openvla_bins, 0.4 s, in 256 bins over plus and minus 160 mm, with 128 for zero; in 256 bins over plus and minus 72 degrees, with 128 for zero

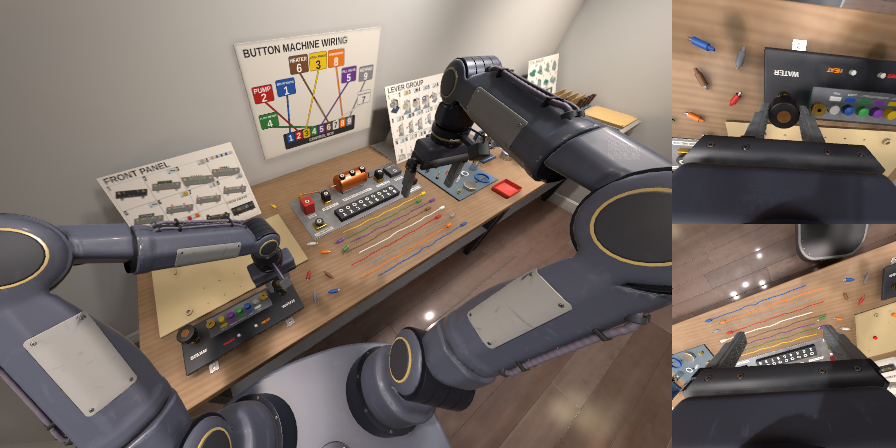R 222 -91 541, 0 66 75, -95 23 -20, 110. L -166 175 657, 0 65 76, -85 40 -35, 41. Base. Camera 704, 0 -66 -76

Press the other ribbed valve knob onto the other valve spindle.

128 128 128 128 128 128 255 128 133 134 128 128 128 71 128 128 128
